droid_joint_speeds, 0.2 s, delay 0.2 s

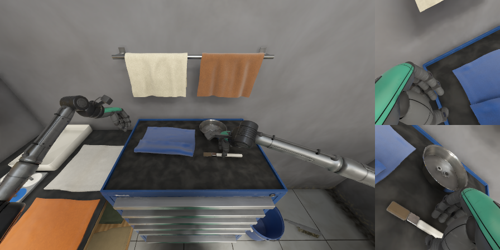R joints 60 55 -71 119 37 -76 67, 475 -159 144, 0 0 -100, 100 -5 0, 30, tips 15 24 124, 21 69 126, 4 70 125, -13 70 122, -28 72 109. L joints 37 43 -15 87 59 -73 14, 579 298 201, -1 -31 -95, -100 6 -1, 20, tips 15 -29 124, 21 -65 125, 4 -65 125, -13 -65 122, -27 -67 109. Torso joints 361. Base. Head 0 36. Camera 100 0 581, 79 0 -61, 0 -100 0

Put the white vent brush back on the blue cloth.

[-0.06, -0.02, -0.03, -0.05, -0.08, 0.06, 0.02, 0.68, 0.000, 0.000, 0.000, 0.000, 0.000, 0.000, 0.000, 0.000, 0.000, 0.000, 0.000, 0.000, 0.000, 0.000, 0.000, 0.00, 0.00, 0.00, 0.00, 0.00, 0.00, 0.00, 0.79, 0.000, 0.000, 0.000, 0.000, 0.000, 0.000, 0.000, 0.000, 0.000, 0.000, 0.000, 0.000, 0.000, 0.000, 0.000, 0.000, 0.000, 0.000, 0.00, 0.00, 0.00]
